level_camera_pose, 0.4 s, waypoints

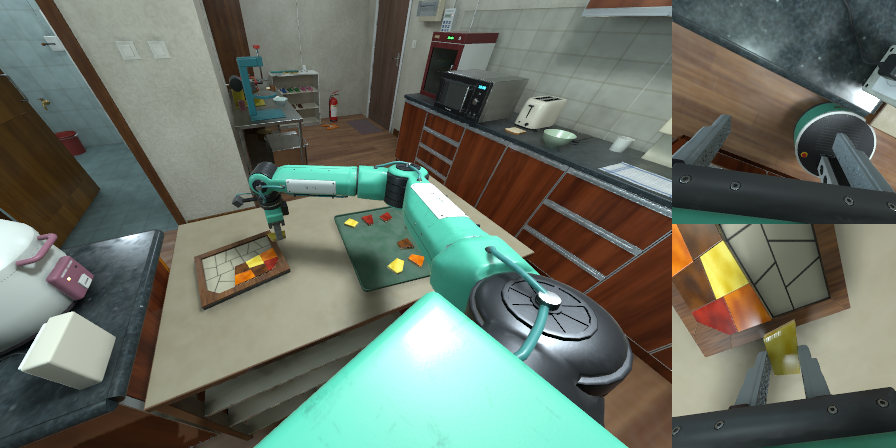R -192 528 537, 0 100 0, -35 0 94, 30. L -637 372 -14, 0 100 0, 79 0 61, 110. Base. Head -38 42. Camera 1428, 0 67 74, 100 0 0
R452632384500600500465500594030 L341593246500600500579500561110 B500500500 E500500

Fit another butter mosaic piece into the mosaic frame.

R439637379500600500442500581020
